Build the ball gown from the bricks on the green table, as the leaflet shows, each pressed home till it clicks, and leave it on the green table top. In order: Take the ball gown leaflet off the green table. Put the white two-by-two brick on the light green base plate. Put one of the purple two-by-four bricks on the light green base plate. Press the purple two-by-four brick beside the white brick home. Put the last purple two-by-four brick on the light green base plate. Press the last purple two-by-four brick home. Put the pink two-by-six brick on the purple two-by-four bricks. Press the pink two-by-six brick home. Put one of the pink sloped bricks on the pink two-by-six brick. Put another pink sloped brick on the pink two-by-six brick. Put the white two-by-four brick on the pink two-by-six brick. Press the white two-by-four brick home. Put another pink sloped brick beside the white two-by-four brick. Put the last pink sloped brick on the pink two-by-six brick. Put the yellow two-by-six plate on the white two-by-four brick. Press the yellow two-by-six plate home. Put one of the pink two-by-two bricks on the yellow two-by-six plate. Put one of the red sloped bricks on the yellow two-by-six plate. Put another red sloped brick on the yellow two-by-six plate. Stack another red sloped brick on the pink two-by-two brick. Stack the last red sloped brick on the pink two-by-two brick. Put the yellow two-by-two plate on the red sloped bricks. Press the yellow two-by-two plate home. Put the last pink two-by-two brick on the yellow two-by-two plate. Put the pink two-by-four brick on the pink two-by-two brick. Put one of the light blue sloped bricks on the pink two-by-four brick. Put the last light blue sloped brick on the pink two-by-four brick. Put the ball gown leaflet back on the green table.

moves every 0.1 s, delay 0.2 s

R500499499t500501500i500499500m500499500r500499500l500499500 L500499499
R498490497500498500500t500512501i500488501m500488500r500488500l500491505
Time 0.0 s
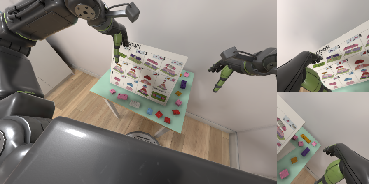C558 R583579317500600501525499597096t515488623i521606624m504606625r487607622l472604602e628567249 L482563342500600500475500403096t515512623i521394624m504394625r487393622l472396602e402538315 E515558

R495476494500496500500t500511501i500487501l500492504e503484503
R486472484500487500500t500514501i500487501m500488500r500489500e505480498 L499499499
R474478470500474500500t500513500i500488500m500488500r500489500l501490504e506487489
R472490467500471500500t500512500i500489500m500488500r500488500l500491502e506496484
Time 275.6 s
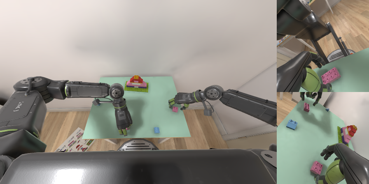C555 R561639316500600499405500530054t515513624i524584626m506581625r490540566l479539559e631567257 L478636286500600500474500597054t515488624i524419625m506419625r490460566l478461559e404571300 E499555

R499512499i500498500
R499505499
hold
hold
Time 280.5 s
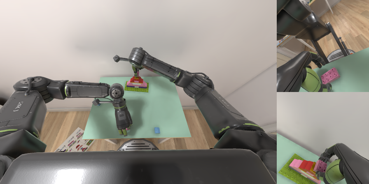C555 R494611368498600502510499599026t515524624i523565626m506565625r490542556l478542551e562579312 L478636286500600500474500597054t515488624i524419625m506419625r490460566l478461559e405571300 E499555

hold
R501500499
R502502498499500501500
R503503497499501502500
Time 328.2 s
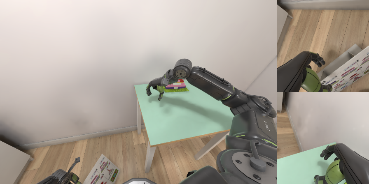C538 R523588354500600500425500566054t515513624i524581625m506581625r490541566l479539560e606567309 L395724278543588478578452460060t515491624i524416625m506416626r490459566l478461560e393608235 E477538

L506512496501496499500t500495500i500505500m500505500
L506512496501497500500t500496500i500505500m500506500
L506511497t500496500i500505500m500506500
L506511497500499500500t500496500i500505500m500506500
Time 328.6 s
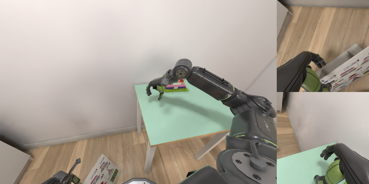C538 R523588354500600500425500566054t515513624i524581625m506581625r490541566l479539560e606567309 L398728277545587481579451464050t515486624i524421625m506421626r490459566l478461560e397612235 E477538

L506511498t500496500i500505500m500506500
L506511497t500496500i500505500m500506500
L506510497t500496500i500505500m500506500
L505509498t500496500i500505500m500506500
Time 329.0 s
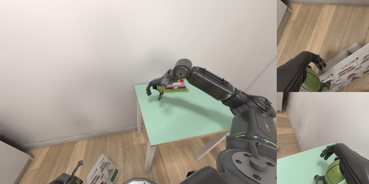C538 R523588354500600500425500566054t515513624i524581625m506581625r490541566l479539560e606567309 L400734276545587481580451465038t515481624i524428625m506429626r490459566l478461560e402615236 E477538

L502506498t500495500i500505500m500506500
Lt500495500i500505500m500506500
Lt500495500i500505500m500506500
Lt500495500i500505500m500506500
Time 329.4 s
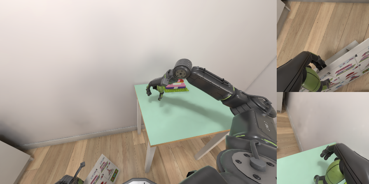C538 R523588354500600500425500566054t515513624i524581625m506581625r490541566l479539560e606567309 L402737275545587481580451465026t515476624i524434625m506436626r490459566l478461560e405618236 E477538

Lt500495500i500505500m500506500
Lt500495500i500505500m500506500
Lt500495500i500505500m500506500
Lt500495500i500505500m500501499
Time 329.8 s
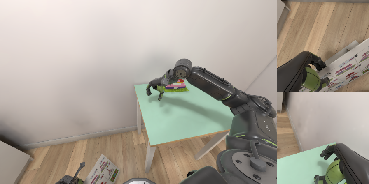C538 R523588354500600500425500566054t515513624i524581625m506581625r490541566l479539560e606567309 L402737275545587481580451465014t515470625i524440625m506443626r490459566l478461560e405618236 E477538

Lt500495500i500505500
Lt499495500i500506500
Lt499495500i500504500
Lt500495500i499500499
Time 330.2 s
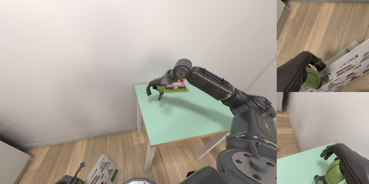C538 R523588354500600500425500566054t515513624i524581625m506581625r490541566l479539560e606567309 L402737275545587481580451465005t516465625i524445626m507445625r490459566l478461560e405618236 E477538

Lt500498499i499503499m500501500
Lt501491496i498508497m499504498r500500499l501499499
Lt502484493i497513495m499509496r500500497l501499497
Lt502478491i496514494m499510495
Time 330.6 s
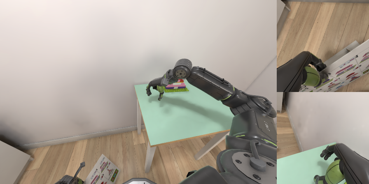C538 R523588354500600500425500566054t515513624i524581625m506581625r490541566l479539560e606567309 L402737275545587481580451465001t515461625i524446626m506445625r490459566l478461560e405618236 E477538

Lr500500497l501500497
Lr500500497l501500498
Ll501500498
Lr500500497l500500498
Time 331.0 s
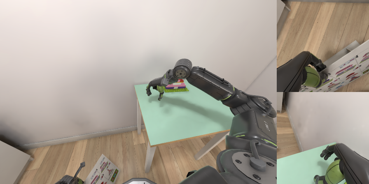C538 R523588354500600500425500566054t515513624i524581625m506581625r490541566l479539560e606567309 L402737275545587481580451465000t515460624i523448626m506447624r490459563l479461556e405618236 E477538

hold
Lr500499497l500500498
hold
hold
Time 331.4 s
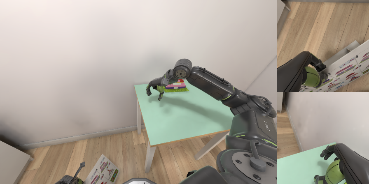C538 R523588354500600500425500566054t515513624i524581625m506581625r490541566l479539560e606567309 L402737275545587481580451465000t515460624i523448626m506447624r490460560l479461554e405618236 E477538

L507497497501500503500r500499498l500499499
L515493493502500506500e486491496
L523490488503500509500e485491493
L527488486504500511500r500499499l500499499
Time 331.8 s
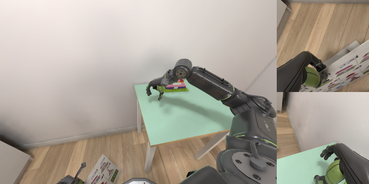C538 R523589354500600500425500566054t515513624i524581625m506581625r490541566l479539560e606567309 L405736274541590482582456464000t515460624i523448626m506447624r490458557l478460552e402616235 E477538

L529478487505500512500
L527465489506500512500
L517450494504500508500e479484487
L508442497502500503500e472475491
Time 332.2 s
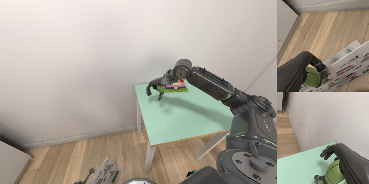C538 R523589354500600500425500566054t515513624i524581625m506581625r490541566l479539560e606567309 L416726269524597489588474461000t514460624i523448626m506447624r490457556l478459551e396614228 E477538

L501441500e472471491
L501440500e475471490
L501440502499501499500e478471492
L502440503499502499500e481472494
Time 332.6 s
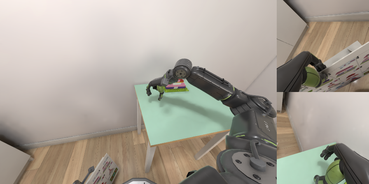C538 R523588354500600500425500566054t515513624i524581625m506581625r490541566l479539560e606567310 L418701268521597491590478461000t514460624i523448626m506447625r490457556l478459551e385602224 E477538

L502441507500503499500e484473496
L503442510500504499500e487474499
L504442514499506499500
L505443517499507500500
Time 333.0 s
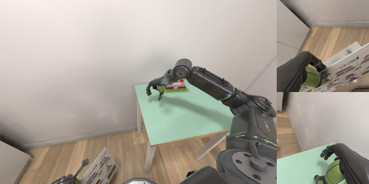C538 R523588354500600500425500566054t515513624i524581625m506581625r490541566l479539560e606567310 L419675271521597491588477458000t514460624i523448626m506447625r490457556l478459551e377590222 E477538

L506445520500507500500
L507446523500509500500e496480516
L507447526500510500500e497477521
L508448529500510499500e499476524
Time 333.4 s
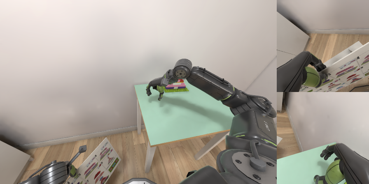C538 R523588354500600500425500566054t515513624i524581625m506581625r490541566l479539560e606567310 L421651280519597488583477448000t514460624i523448626m506447625r490457556l478459551e374581226 E477538

L508448529500511499500e501475524
L508447530500511500500e502474525
L508449529500511500500e504476524
L508448529500511500500e505475523
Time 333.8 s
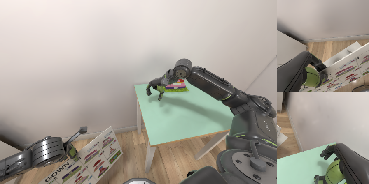C538 R523588354500600500425500566054t515513624i524581625m506581625r490541566l479539560e606567309 L425625295517597484572477434000t514460624i523448626m506447625r490457556l478459551e374570236 E477538

L508449528500510500500
L508448529500510499500
L508448529500511499500
L508448529500511500500
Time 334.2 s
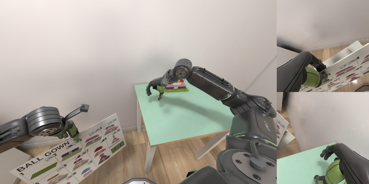C538 R523589354500600500425500566054t515513624i524581625m506581625r490541566l479539560e606567309 L428606306515597482562477425000t514460624i523448626m506447625r490457556l478459551e377559247 E477538

L508448529501511500500
L508449527501510500500e515474520
L507453525500509500500t502480491i498512495e515475518
L506460521500508500500e515480516
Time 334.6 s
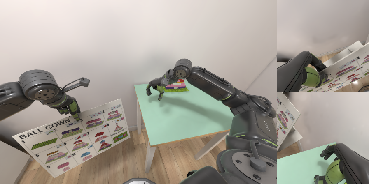C538 R523589353500600500425500566054t515513624i524581625m506581625r490541566l479539560e606567309 L431584319511597480549477416000t514460624i523448626m506447625r490457556l478459551e383549256 E477538

L505469516501507500500e512484511
L503477511501505500500
L501486506i496510496
L500494502
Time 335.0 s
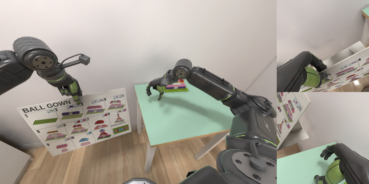C538 R523589353500600500425500566054t515513624i524581625m506581625r490541566l479539560e606567309 L433570327509597478540477411000t514460624i525449625m506447625r490457556l478459551e389541262 E477538

hold
hold
hold
hold
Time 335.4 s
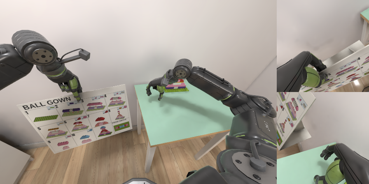C538 R523589353500600500425500566054t515513624i524581625m506581625r490541566l479539560e606567309 L433569328509597479540477411000t514460624i524448626m506447625r490457556l478459551e389541262 E477538

L499498498
hold
hold
hold
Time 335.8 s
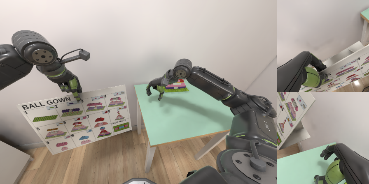C538 R523589353500600500425500566054t515513624i524581625m506581625r490541566l479539560e606567309 L433569327509597479540477411000t514460624i524448626m506447625r490457556l478459551e389541262 E477538

R499496499 L500497498
R499492499e500492500 L500492498e500493500
R500486499e501485499 L499485499e500486500
R500480499e501480499 L499480499e500481500
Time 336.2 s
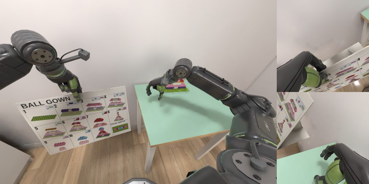C538 R523588353500600500425500566054t515513624i524581625m506581625r490541566l479539560e606567309 L433569327509597479540477411000t514460624i524448626m506447625r490457556l478459551e389540262 E477538

R500477498e499479501 L500476499e500479500
R499472499e498478502 L500471499e501476501
R499473499e498478502 L500473498e501476500
R500476499e500479501 L499476498e500478500
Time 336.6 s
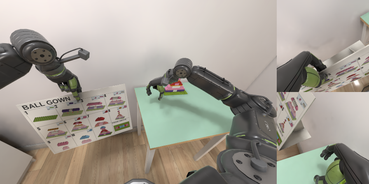C538 R523587353500600500425500566054t515513624i524581625m506581625r490541566l479539560e606566309 L433567327509597479540477411000t514460624i524448626m506447625r490457556l478459551e390540262 E477538

R500480498e500480500 L499479499e500480500
R500480498e500481500 L499479499e500481500
R500481499e500482500 L500480499e500482500
R499481499e500482500 L500480499e500482500
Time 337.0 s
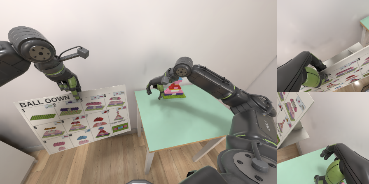C538 R523587353500600500425500566054t515513624i524581625m506581625r490541566l479539560e606566309 L433567327509597479540477411000t514460624i524448626m506447625r490457556l478459551e390540262 E477538

R499480499e499482501 L500480498e500481500
R499479499e499481501 L499479498e500481500
R500479499e500481500 L499479498e500481500
R500480498e500481500 L499480499t502480492i497512495m499510495e500481500
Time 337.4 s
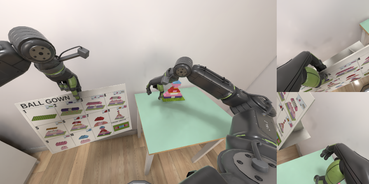C538 R523587353500600500425500566054t515513624i524581625m506581625r490541566l479539560e606566309 L433567327509597479540477411000t514460624i524448626m506447625r490457556l478459551e390540262 E477538

R500481498e500482500 L500481499e500481500
R499480498e500482500 L500480499e500481500
R499480499e500481500 L500479498e500481500
R499481499e500481500 L499480498e500482500
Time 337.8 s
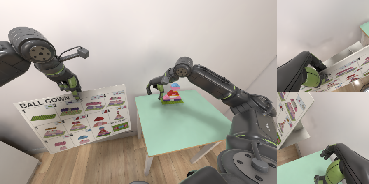C538 R523587353500600500425500566054t515513624i524581625m506581625r490541566l479539560e606566309 L433567327509597479540477411000t514461624i523449626m505447625r490457556l478459551e390540262 E477538

R500485499e501483499 L499485498e499484500
R500491498e501488499 L499490499e499489500
hold
L500499498
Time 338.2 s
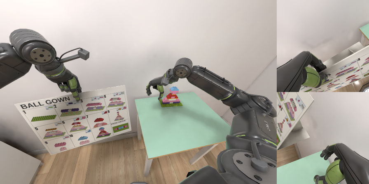C538 R523588353500600500425500566054t515513624i524581625m506581625r490541566l479539560e607566309 L433569327509597479540477411000t514461624i523449626m505447625r490457556l478459551e389540262 E477538

hold
hold
hold
B499498499
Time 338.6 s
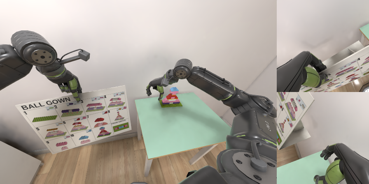C538 R523588353500600500425500566054t515513624i524581625m506581625r490541566l479539560e607566309 L433569327509597479540477411000t514461624i523449626m505447625r490457556l478459551e389540262 E477538

B496490497
B490479495
B485468492
B481458489
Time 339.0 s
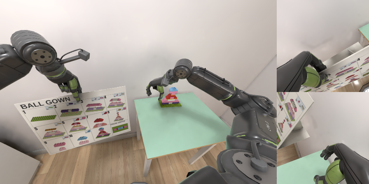C538 R524588353501600500425501566054t515513624i524581625m506581625r490541566l479539560e609566308 L434569327510597479540476411000t514461624i523449626m505447624r490457556l478459551e392540261 E477538

B477451486
B475447485
B474445485
L497499499500500499500 B474445486
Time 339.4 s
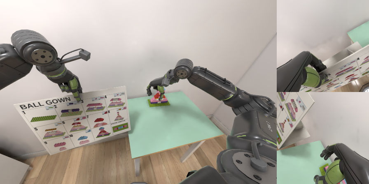C538 R523588353500600500425500566054t515513624i524581625m506581625r490541566l479539560e603566309 L433568327509597479540477411000t514461624i523449626m505447625r490457556l478459551e385540261 E477538

B476449486
B479455487
B482462490
B487472493
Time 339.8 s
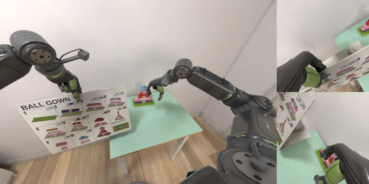C538 R522588353500600500425500566054t515513624i524581625m506581625r490541566l479539560e605566309 L433568327509597479539477411000t514461624i523449626m505447625r490457556l478459551e388541261 E477538

B492482495
L497498499 B497493498
B500493498
B501485496
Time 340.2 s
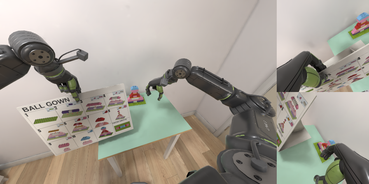C538 R522588353500600500425500566054t515513624i524581625m506581625r490541566l479539560e604567309 L432569327509597479540477411000t514461624i523449626m505447625r490457556l478459551e387541261 E477538

B500473493
B500463491
B500454489
B500448487
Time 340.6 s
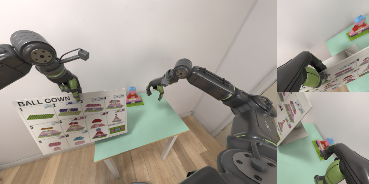C538 R524588353500600500425500566054t515513624i524581625m506581625r490541566l479539560e609566309 L434569327510597479539476411000t514461624i523449626m505448624r490457556l478459551e391540262 E477538

B499445486
B499444486
B500445486
B500448486
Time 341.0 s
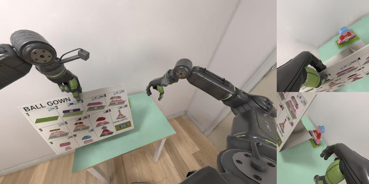C538 R523589353500600500425500566054t515513624i524581625m506581625r490541566l479539560e606566308 L433569327510597479539476411000t513461624i523449625m505447625r490457556l478459551e389540261 E477538

B499453488
B499460490
B500469492
B500479494
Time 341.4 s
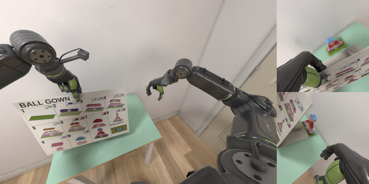C538 R522589353500600500425500566054t515513624i524581625m506581625r490541566l479539560e605566308 L433568327509597478540477411000t514461624i523449626m505447625r490457556l478459551e388541261 E477538

B500489497
hold
hold
hold
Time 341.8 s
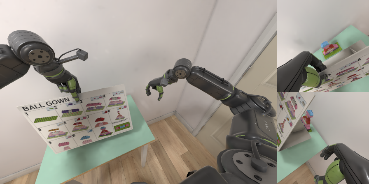C538 R522588353500600500425500566054t515513624i524581625m506581625r490541566l479539560e605566309 L432569327510597479539477411000t514461624i523449626m505447625r490457556l478459551e388541260 E477538

hold
hold
hold
hold
